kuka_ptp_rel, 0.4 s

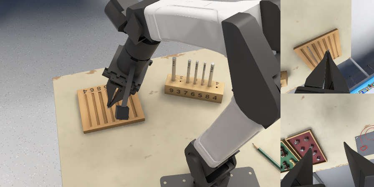R joints 1 2 99 77 92 3, 304 -297 135, 3 -3 -100, 3 100 -3, 75. L joints -30 -17 131 45 103 -54, 239 487 87, 19 36 -91, 32 85 41, 3. Camera -243 449 648, 66 -4 -75, -10 -99 -4

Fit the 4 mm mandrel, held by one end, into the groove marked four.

L: PTP_REL {A1 -16.46, A2 17.88, A3 -13.73, A4 3.09, A5 -16.56, A6 8.12}
L: GRIP(0.0)
